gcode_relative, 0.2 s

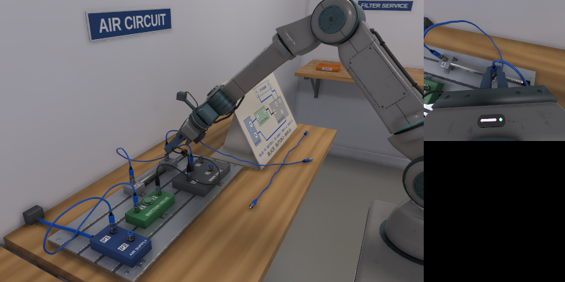R 740 -17 88, 67 24 -70, 34 -94 1, 11. Base. Camera 185 715 516, 44 -80 -41, -87 -49 0

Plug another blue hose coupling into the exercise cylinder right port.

G91 G1 X-0.5 Y0.4 Z-3.7 A0.0 B0.0 C0.0 S0.5
